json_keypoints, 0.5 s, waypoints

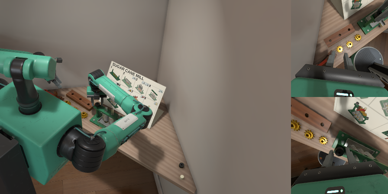R 555 113 129, -1 0 -100, 60 -80 0, 41. L 515 367 171, 29 -30 -91, -71 -71 0, 29. Base. Camera -395 -699 1443, 63 33 -71, 54 -84 8
{"right": {"points": [555.9, 112.5, 249.3, 536.7, 136.9, 129.5, 573.4, 88.2, 129.2]}, "left": {"points": [480.0, 403.2, 280.4, 498.0, 350.2, 171.5, 532.5, 384.6, 171.4]}, "base": [0.0, 0.0, 0.000]}

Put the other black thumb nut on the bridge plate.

{"right": {"points": [552.8, 98.4, 299.3, 533.4, 122.9, 179.5, 570.6, 74.6, 179.1]}, "left": {"points": [480.7, 402.8, 281.2, 498.7, 349.8, 172.2, 533.2, 384.2, 172.1]}, "base": [0.0, 0.1, 0.001]}
